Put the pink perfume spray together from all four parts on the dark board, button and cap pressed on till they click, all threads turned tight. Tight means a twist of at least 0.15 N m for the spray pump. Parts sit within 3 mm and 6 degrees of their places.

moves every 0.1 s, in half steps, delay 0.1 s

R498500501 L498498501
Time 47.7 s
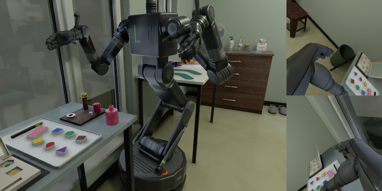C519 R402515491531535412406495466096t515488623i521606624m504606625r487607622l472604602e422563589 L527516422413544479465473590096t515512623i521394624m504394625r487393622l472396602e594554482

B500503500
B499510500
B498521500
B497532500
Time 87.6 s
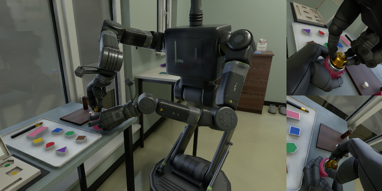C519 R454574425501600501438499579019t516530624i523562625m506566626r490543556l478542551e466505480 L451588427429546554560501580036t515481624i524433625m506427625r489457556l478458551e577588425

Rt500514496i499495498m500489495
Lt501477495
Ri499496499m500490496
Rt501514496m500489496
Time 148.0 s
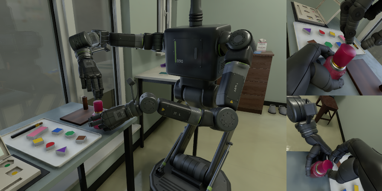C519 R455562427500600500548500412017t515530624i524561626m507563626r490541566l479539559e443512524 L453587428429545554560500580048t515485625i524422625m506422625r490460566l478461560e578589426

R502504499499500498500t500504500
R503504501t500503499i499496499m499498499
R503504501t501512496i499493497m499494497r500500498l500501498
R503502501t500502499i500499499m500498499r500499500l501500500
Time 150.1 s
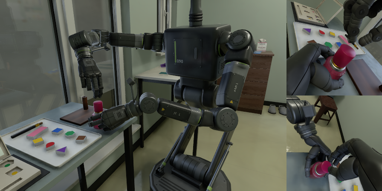C519 R455560427501600499547499412008t515536624i524559626m506558625r490540566l478539560e442512524 L453587428429545554560500580048t515485625i524422625m506422625r490460566l478461560e578589426

hold
hold
R508480509493500504500t500495500i500505500m500505500 Lt500505500i500494500m500495500
R516462521483500511500t500489500i500511500m500511500 Lt500511500i500488501m500489500
R528448544470500519500t500484500i500516500m500516500 Lt500516500i500483501m500484500
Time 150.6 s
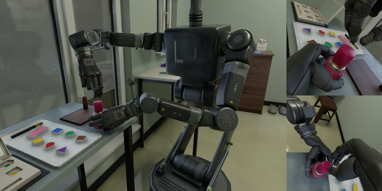C519 R455560428500600498547499412009t515535624i524559626m506558625r490540566l478539560e442511526 L453587428429545554560500580050t515486625i524421625m506420626r490460566l478461560e578589426

R540450563459500526500t500482500i500518500m500518500e500488616 Lt500514500i500487500m500487500
R547454574453500530500t500481500i500518500m500518500e508494632
R550464575454500529500t500485500i500514500m500514500
R547478563465498520500
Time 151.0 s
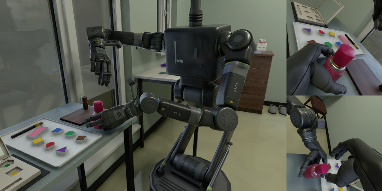C519 R460550437484595474548484414048t514516625i524579626m506579625r490540566l478539560e442509546 L453587428429545554560500580083t515502625i524404626m507405626r490460566l478461560e578589426

R536488546479498511500 L503498498
R519496523490498506500 L506492494
R508498509 L512486490
L524478482
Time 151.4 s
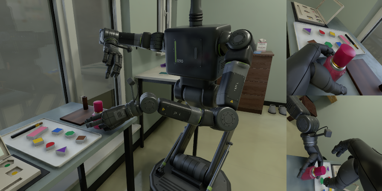C519 R467546447475587457551474418066t514506624i524587626m506587625r490540566l478539560e445512561 L453587428429545554560500580084t515503625i524404626m507404626r490460566l478461560e578589425

L536474475
L549466465e541486453
L559462458e549482443
L563458453
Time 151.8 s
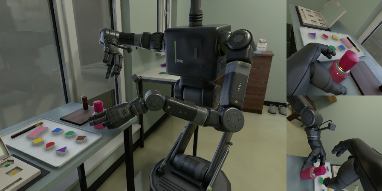C519 R467547447475586457551474418066t514506624i524587626m506587625r490540566l478539560e445512561 L459583423429545554560500580084t515503625i524404626m507404626r490460566l478461560e583588421

L562462456
L550466466
R503498501 L538474474
L520486487
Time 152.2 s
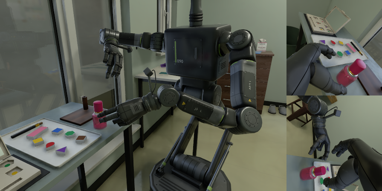C519 R467546447475586457551474418066t514506624i524587626m506587625r490540566l478539560e445512561 L471575415429545553560500580084t515503625i524404626m507404626r490460566l478461560e593585412

L510492494
hold
hold
hold
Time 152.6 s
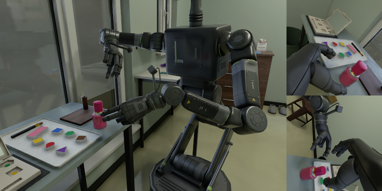C519 R467547447475587457551474418066t514506624i524587626m506587625r490540566l478539560e445512561 L473574413429545554560500580084t515503625i524404626m507404626r490460566l478461560e595584410

hold
hold
hold
hold
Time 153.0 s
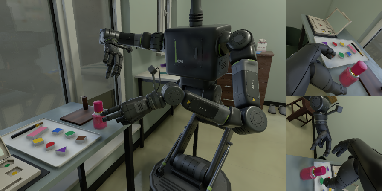C519 R467547447475587457551474418066t514506624i524587626m506587625r490540566l478539560e445512561 L473574413429545554560500580084t515503625i524404626m507404626r490460566l478461560e595584410

hold
hold
hold
hold
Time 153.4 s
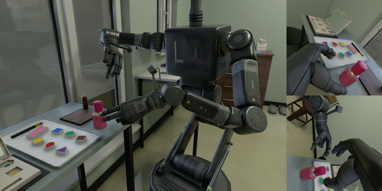C519 R467547447475587457551474418066t514506624i524587626m506587625r490540566l478539560e445512561 L473574413429545554560500580084t515503625i524404626m507404626r490460566l478461560e595584410

done
